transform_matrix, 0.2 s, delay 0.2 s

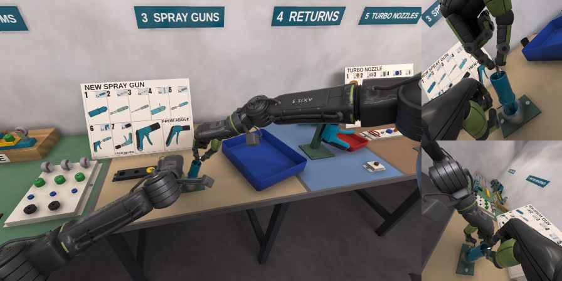R 537 -72 914, 10 29 -95, 27 91 30, 0, tips 15 38 124, 16 55 125, 7 45 63, -10 43 56, -22 41 51. L 558 -3 824, 38 -6 -92, -92 9 -38, 4, tips 18 -34 106, 18 -61 108, 7 -43 74, -10 -40 66, -21 -39 59. Base. Head -11 35. Camera 109 -18 1284, 80 -16 -58, -20 -98 0
right matrix: -0.959 0.266 0.099 0.537 0.283 0.915 0.287 -0.072 -0.014 0.304 -0.953 0.914; gripper: 0.000; thumb: 0.015 0.038 0.124; index: 0.016 0.055 0.125; middle: 0.007 0.045 0.063; ring: -0.010 0.043 0.056; little: -0.022 0.041 0.051
left matrix: -0.106 -0.919 0.379 0.558 -0.994 0.090 -0.060 -0.003 0.021 -0.383 -0.923 0.824; gripper: 0.004; thumb: 0.018 -0.034 0.106; index: 0.018 -0.061 0.108; middle: 0.007 -0.043 0.074; ring: -0.010 -0.040 0.066; little: -0.021 -0.039 0.059
base: 0.000 0.000 0.000
head: -0.199 0.620

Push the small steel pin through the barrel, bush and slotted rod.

right thumb: 0.016 0.046 0.121; index: 0.018 0.046 0.122; ring: -0.010 0.043 0.055; little: -0.021 0.041 0.051
left matrix: -0.128 -0.942 0.310 0.560 -0.991 0.111 -0.072 -0.003 0.033 -0.316 -0.948 0.823; gripper: 0.003; middle: 0.007 -0.044 0.074; ring: -0.010 -0.041 0.066
